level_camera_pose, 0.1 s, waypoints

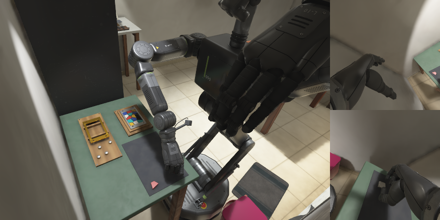R 87 740 479, 1 100 -3, 37 -3 -93, 13, tips 17 27 106, 17 67 107, 7 43 74, -10 40 66, -21 39 59. L 133 178 230, 0 100 0, 86 0 52, 96, tips 15 12 123, 21 -106 124, 4 -106 125, -13 -107 122, -28 -104 102. Base. Camera 756, 4 65 76, 100 -6 0
R522685370501600497537497407013t500500500i500500500m500500500r500500500l500500500 L533545307500600500586500552096t500500500i500500500m500500500r500500500l500500500 B500500500

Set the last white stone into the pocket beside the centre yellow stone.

R522687370502600497537497407012t500499501i500499500m500501499r499500499l500501499 L533545307500600500585500552096
